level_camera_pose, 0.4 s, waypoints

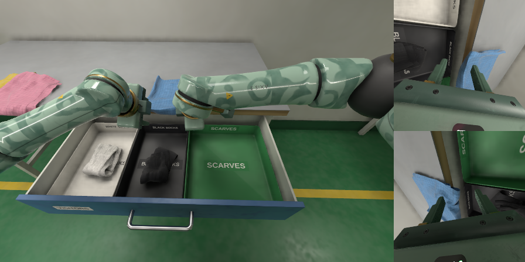R -16 349 380, -7 79 61, 6 61 -79, 68. L -163 347 388, 7 79 62, 9 -62 78, 55. Base. Head 0 48. Camera 516, 0 74 67, 100 0 0
R496587345493579561506561421068 L459587347507579562509438578055 B500500500 E500500

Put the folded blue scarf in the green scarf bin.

R495589359493580560506561421068 L460589359507579561509438578055
